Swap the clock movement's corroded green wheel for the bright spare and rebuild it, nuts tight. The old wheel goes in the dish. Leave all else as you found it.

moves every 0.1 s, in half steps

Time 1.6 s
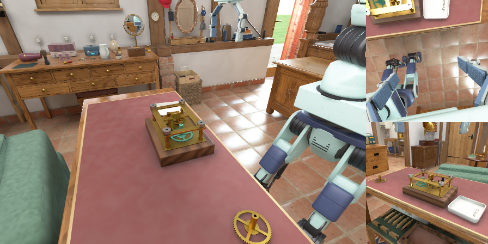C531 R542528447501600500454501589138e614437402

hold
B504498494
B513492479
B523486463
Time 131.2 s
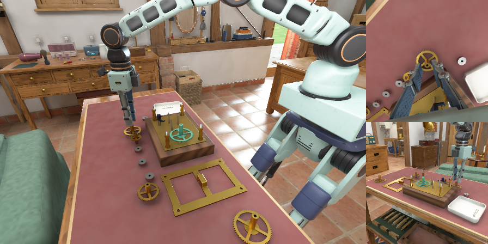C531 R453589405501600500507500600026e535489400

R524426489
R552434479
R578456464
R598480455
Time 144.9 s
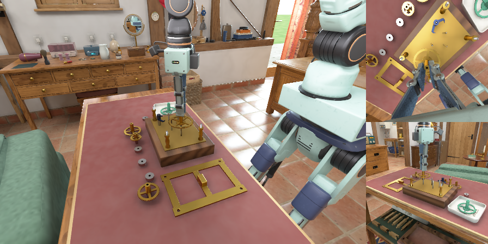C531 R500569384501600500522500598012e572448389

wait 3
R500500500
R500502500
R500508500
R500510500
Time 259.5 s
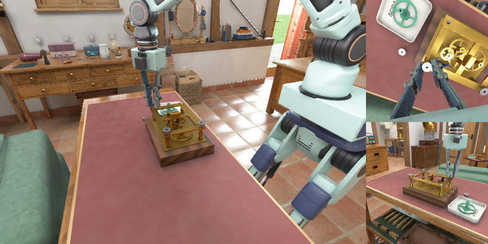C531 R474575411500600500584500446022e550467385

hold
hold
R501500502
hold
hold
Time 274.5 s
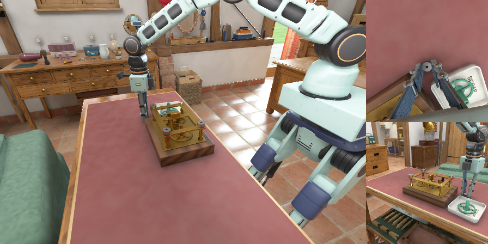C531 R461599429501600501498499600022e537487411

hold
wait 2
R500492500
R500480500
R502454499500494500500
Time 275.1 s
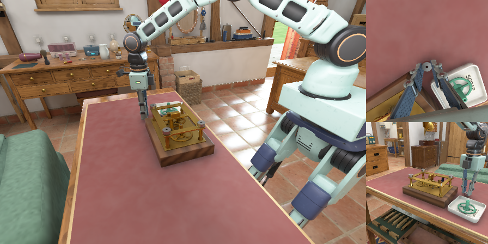C531 R461596429500600501498499600022e537485411

R510432498500482500500
R532416492500450500500
R560414486501418497500
R586418481501398497500
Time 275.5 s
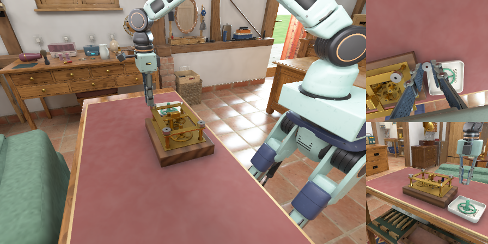C531 R468580427500600501463499593022e546471412

R604430477500390496500
R612454475500388496500
R609478474500390496500
R589496479500390496500
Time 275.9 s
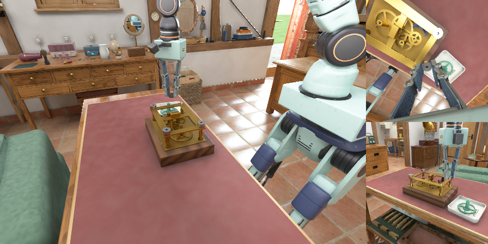C531 R493569421500600501403499526022e566453414

R568500484500388496500
R538502491500390496500
R514502496501392497500
R502504499499402498500
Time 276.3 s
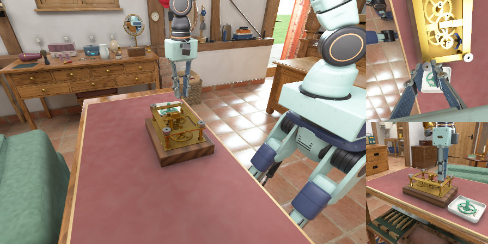C531 R500569420500600501411501455022e573449418

R500506500499418498500
R500508500500452500500
R500510500
R502506499500498500500
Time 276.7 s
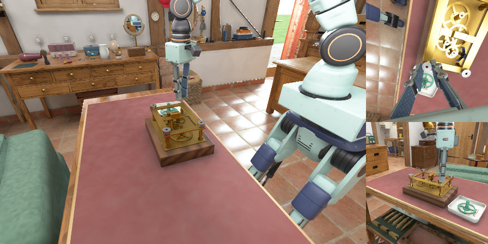C531 R500571420500600501435501424022e572450421

R500502500
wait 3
R501502502
R501504502497500499500
R501506502
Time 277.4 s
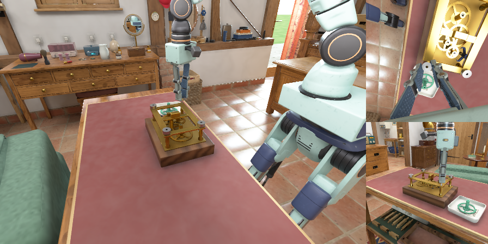C531 R501572420501600500435501424022e572450422

R498510501
R499512498
R500510500
R500508500
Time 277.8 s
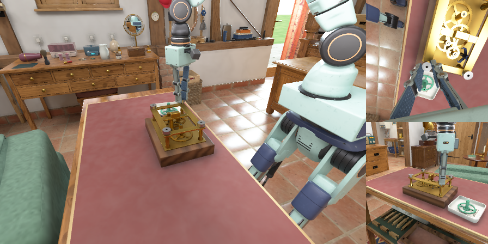C531 R500574420501600500435500424022e571451422

R500504500
R500500500
hold
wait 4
R500500500500508500500
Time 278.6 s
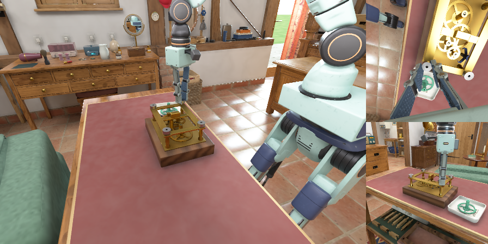C531 R500574420501600500435500424022e571451422

R500500500500550500500
R500500500500594500500
R500500500500614500500
R500500500500616500500
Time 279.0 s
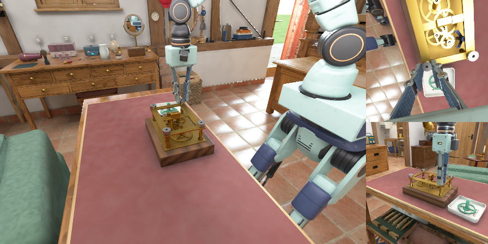C531 R501574420501600500407501463022e570451418

R499500498500618500500
R499500498500618500500
R497500499500618500500
R497500499500618500500
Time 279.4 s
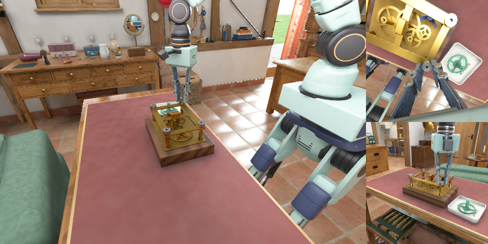C531 R501574420501600500419501558022e569450412

R497500499500618500500
R497500499500618500500
R497500499500618500500
R497500499500618500500
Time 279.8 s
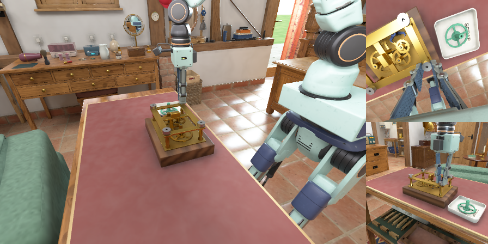C531 R501574420501600500494500600022e568450405

R497500499500618500500
R498500501500620500500
R498500501500618500500
R498500501500616500500
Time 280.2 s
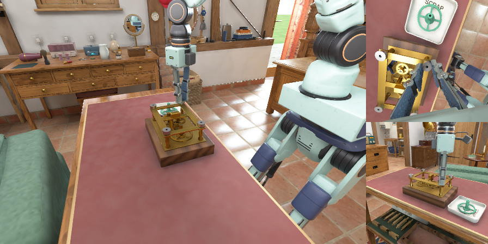C531 R501574420501600500566500575022e567451399

R498500501500618500500
R498500501500620500500
R498500501502620499500
R498500501501616497500
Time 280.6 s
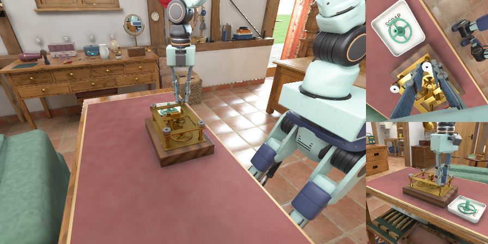C531 R500574420501600500599499485022e565452392

R498500501500596500500
R498500501500570500511
R498500501500540500500
hold
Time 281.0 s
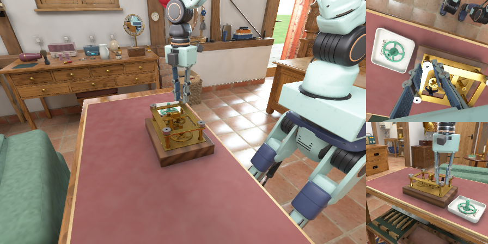C531 R500574420501600499577499436027e564454388

hold
R503500501500490500500
R502500499500450500500
R500500500500406500500
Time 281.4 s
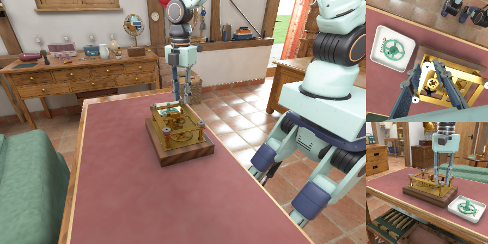C531 R500574420501600500585499447033e564453389

R500500500500386500500
R500500500500382500500
R500500500500382500500
R500498500498382501500
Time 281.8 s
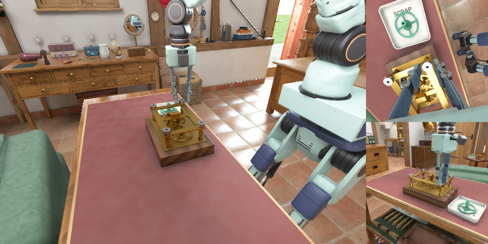C531 R500574420501600500598499521033e566451396

R500498500498382501500
R501500502500382500500
R500500500501380502500
R500500500500380500500
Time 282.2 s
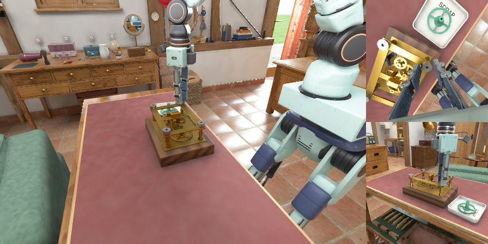C531 R500574420501600500534500594033e567450403

R500500500500384500500
R500502500500382500500
R500500500500382500500
R500500500500382500500
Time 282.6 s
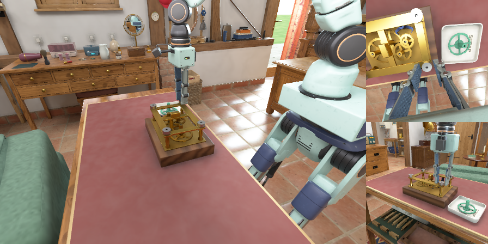C531 R500574420501600500449500586033e568450409

R500500500500382500500
R502500499500384500500
R500500500499382498500
R500500500499380498500
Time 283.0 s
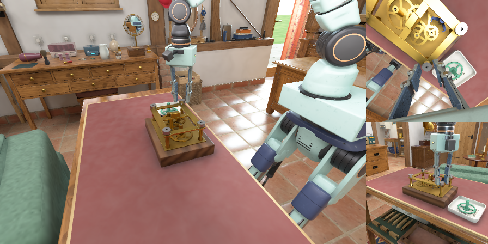C531 R500574420501600500401501514033e569450415

R500502500498380501500
R502500499498388501500
R500500500500410500500
R498500501500436500481
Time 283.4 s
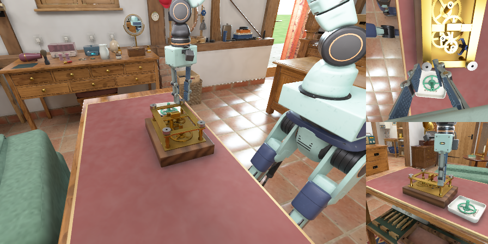C531 R500574420501600499418501443033e570451421

R500500500500462500500
R501500502500490500500
R502500499500544500500
R500500500500592500500
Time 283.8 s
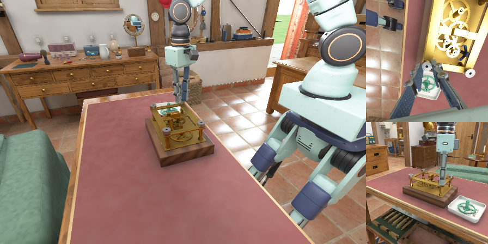C531 R500574420501600500430500429023e570451421

R500500500500614500500
R500500500500618500500
R499500498500620500500
R499500498500620500500
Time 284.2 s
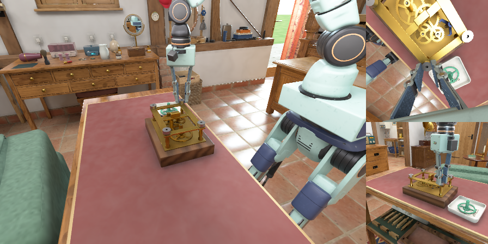C531 R501574420501600499402501517022e570450415

R497500499500618500500
R497500499500618500500
R497500499500616500500
R497500499500616500500
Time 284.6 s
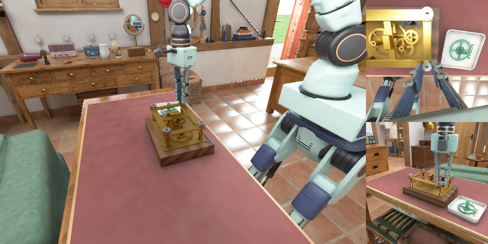C531 R501574420501600500451501587022e569450408

R497500499499620498500
R497500499499620498500
R497500499500618500500
R497500499500616500500
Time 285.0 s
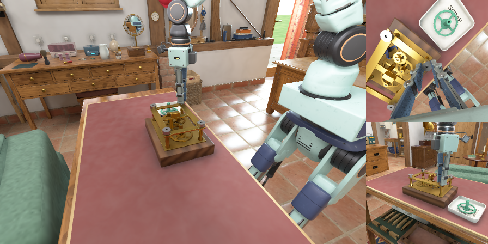C531 R501574420501600499538500592022e567450402

R498500501502618499500
R498500501502618499500
R498500501502618499500
R498500501502618499500
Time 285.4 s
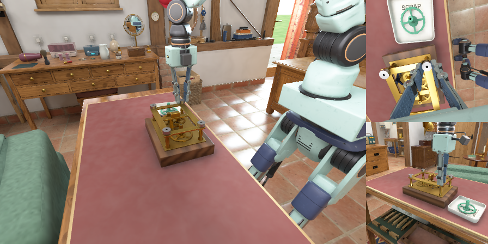C531 R501574420501600499596499529022e566451396

R498500501502618499500
R498500501500616500500
R498500501500596500500
R498500501502570499511
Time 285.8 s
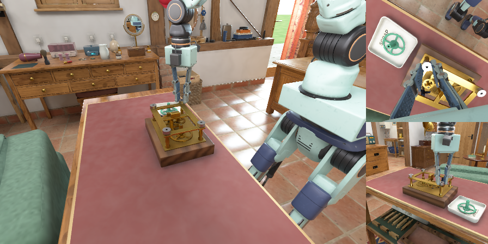C531 R500574420501600499586499449022e565453389

R498500501502540499500
hold
hold
hold
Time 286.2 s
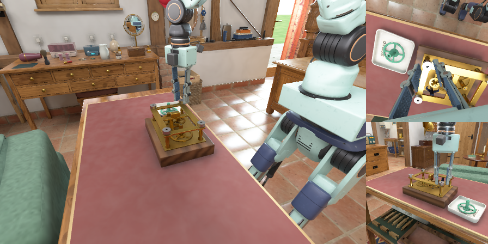C531 R500574420501600500576499435033e564454387

hold
hold
R502502499500450500500
R504504498500400500500
R503502501500382500500
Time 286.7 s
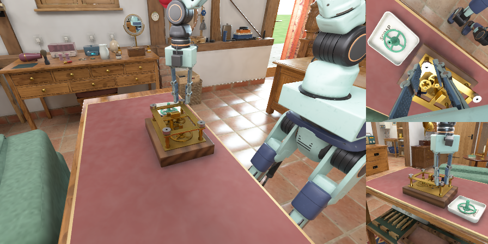C531 R501575420501600500597499477033e565453390

R500498500498382501500
R500498500498384501500
R500498500500382500500
R500500500500382500500
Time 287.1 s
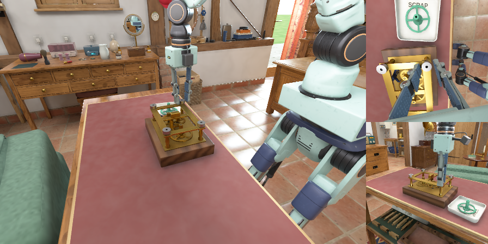C531 R501575420501600500579499561033e566451398

R500500500500382500500
R500500500500382500500
R500500500500380500500
R498500501500382500500
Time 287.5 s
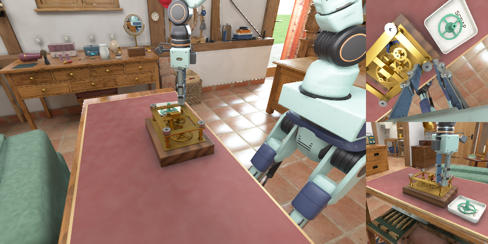C531 R501575420501600500502500600033e568450404

R500500500500384500500
R500500500500382500500
R500500500500382500500
R500500500500384500500
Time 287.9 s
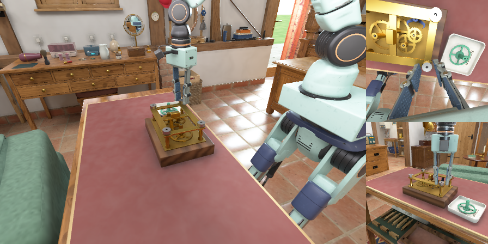C531 R501575420501600500431500572033e569450410

R500500500500382500500
R500500500500380500500
R500500500500382500500
R500500500500384500500
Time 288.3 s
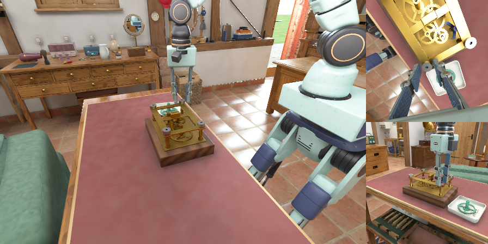C531 R501575420500600500402500481033e570450416

R500500500500386500500
R500500500500408500500
R500500500500436500481
R500500500500462500500
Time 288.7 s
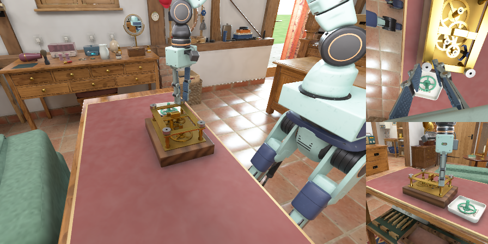C531 R501575420500600500429500430031e571451422

R500500500500490500500
R500500500500544500500
R500500500500594500500
R500500500500616500500
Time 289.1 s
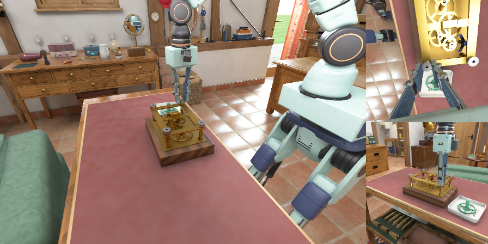C531 R501575420501600500407500463022e570451419

R500500500500618500500
R500500500500616500500
R500500500500618500500
R500500500500620500500
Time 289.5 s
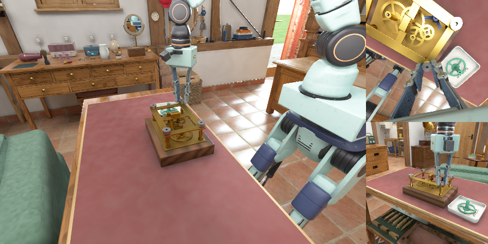C531 R501575420501600500413501549022e569450413

R500500500500618500500
R500500500500616500500
R500500500500618500500
R500500500500618500500
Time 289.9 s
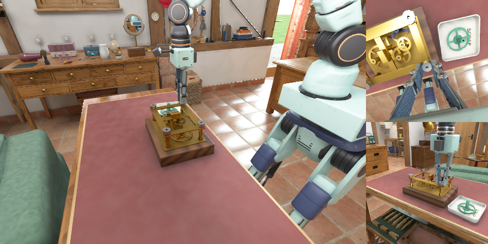C531 R501575420501600500484500599022e568450407

R500500500500618500500
R500500500500618500500
R500500500500618500500
R500502500500618500500
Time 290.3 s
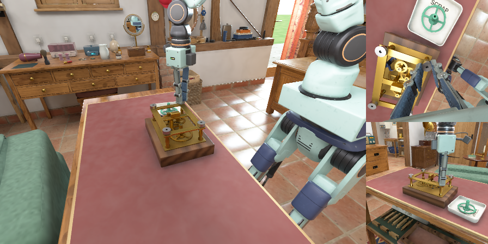C531 R501575420501600500558499581022e567450400

R500502500500616500500
R500502500500618500500
R500502500500618500500
R502502499500618500500
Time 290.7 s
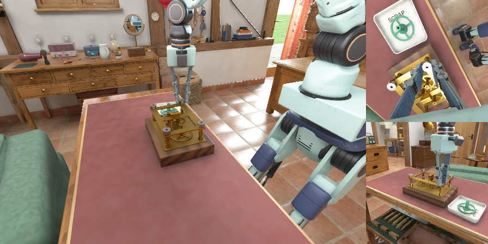C531 R500575420501600500600499495022e565452394

R502502499500614500500
R502502499500596500500
R502502499500570500511
R502502499500538500500
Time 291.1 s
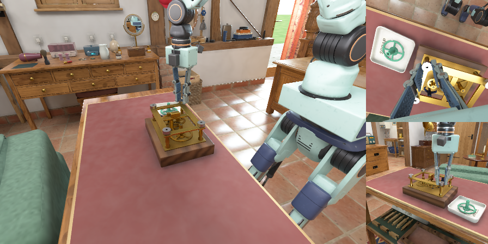C531 R501575420500600500579500439023e564453388

R502502499500512500500
R499500503500502500500
R498500501500492500500
R500500500500450500500
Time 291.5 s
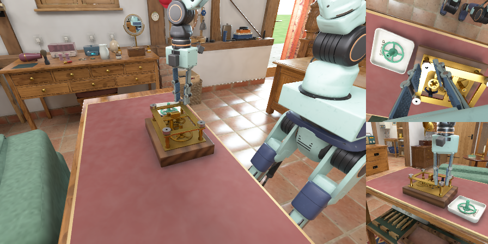C531 R501575420500600500577500436033e564454388

R500498500500406500500
R498498501500386500500
R498500501500380500500
R500500500500382500500
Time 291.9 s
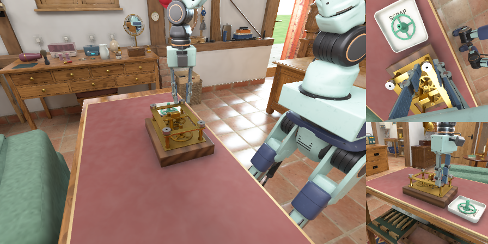C531 R501575420501600500599499510033e565452394

R500498500501382502500
R500498500501382502500
R500500500500384500500
R500500500500384500500
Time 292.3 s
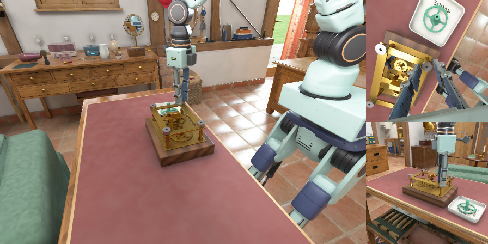C531 R501575420501600500554500584033e567450401

R500500500500382500500
R500500500500382500500
R500500500500382500500
R500500500500382500500
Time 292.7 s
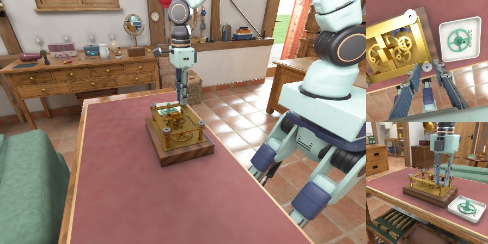C531 R501575420500600500459500591033e568450407

R500500500500382500500
R500500500502382499500
R500500500502382499500
R500500500500382500500
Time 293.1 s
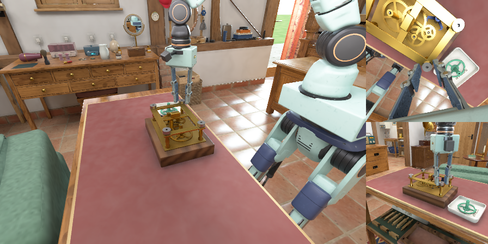C531 R501575420501600500403501525033e569450413

R500500500500384500500
R500500500500382500500
R500500500500386500500
R500500500500408500500
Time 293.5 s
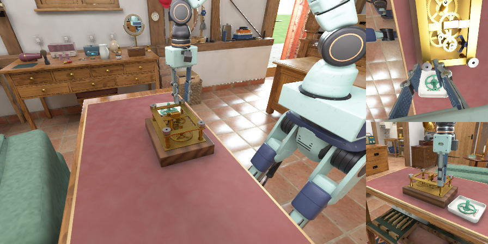C531 R501575420500600500413500450033e570451420

R500500500500436500481
R500500500500462500500
R500500500500482500500
hold
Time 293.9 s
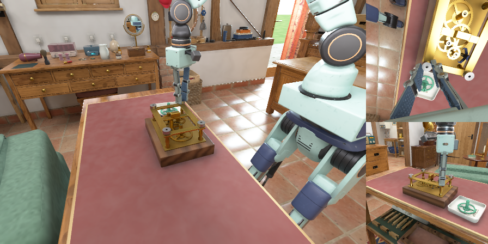C531 R501575420500600500435500424022e571451422

hold
R500502500500546500500
R500502500500592500500
R500502500500608500500
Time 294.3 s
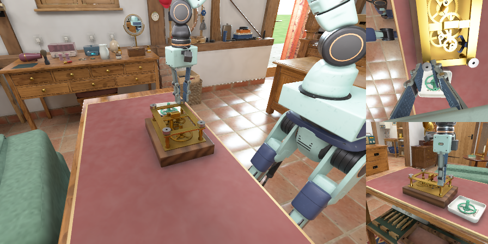C531 R501575420501600500409501459022e570451420

R500502500500608500500
R500502500500608500500
R500502500500608500500
R500502500500608500500
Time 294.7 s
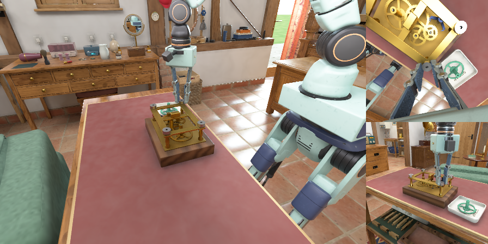C531 R501575420501600500404501529022e569450414

R500502500500608500500
R500502500500608500500
R500502500500608500500
R500502500500608500500
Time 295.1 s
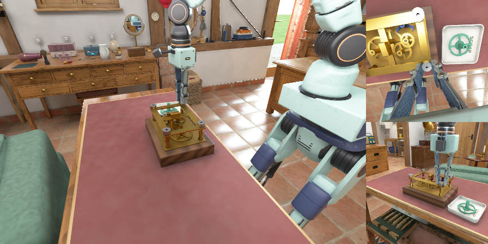C531 R501575420501600500465500594022e568450408

R500502500500606500500
R500502500500608500500
R500502500500608500500
R500502500500608500500
